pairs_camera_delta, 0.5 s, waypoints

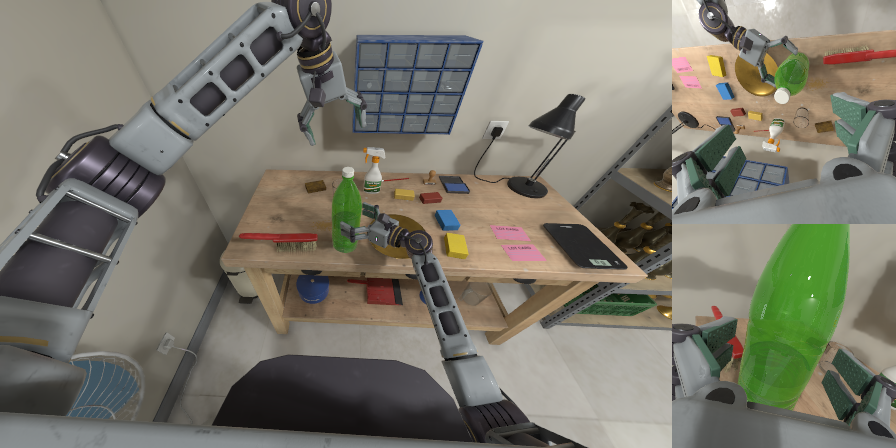R 56 -21 752, -77 -37 52, 63 -54 55, 112. L 0 -226 540, 24 49 84, -95 31 8, 112. Camera 669, 0 -71 -71

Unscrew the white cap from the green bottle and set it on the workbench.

R: position x=-21 y=-12 z=+11 rotation rx=-0.1 ry=+0.2 rz=+0.0 grip=-27 | L: position x=+23 y=+16 z=+35 rotation rx=-3.6 ry=+5.8 rz=+20.2
